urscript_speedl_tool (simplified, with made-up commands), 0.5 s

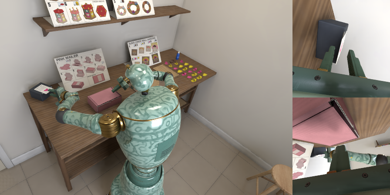R -139 886 1110, -70 60 -39, 48 -1 -88, 0. L -609 936 1074, -93 17 34, -16 -99 6, 30. Base. Camera 1819, 9 64 77, 99 -13 0

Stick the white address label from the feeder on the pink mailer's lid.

right: speedl(in_tool([0.000, 0.000, 0.000, 0.00, 0.00, 0.00]), a=5)
right: rq_move(255)
left: speedl(in_tool([0.000, 0.000, 0.030, 0.00, 0.00, 0.00]), a=5)
left: rq_move(185)
set_base([0.000, 0.000, 0.000])
